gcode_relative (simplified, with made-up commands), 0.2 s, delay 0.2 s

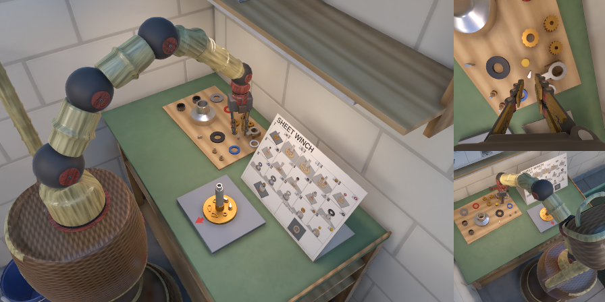R 698 182 71, 0 0 -100, 96 -28 0, 26. Base. Camera 128 -777 1104, 33 61 -72, 88 -47 0

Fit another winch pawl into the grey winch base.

G91 G1 X0.4 Y0.0 Z-17.7 A0.0 B0.0 C-1.0 S26.1
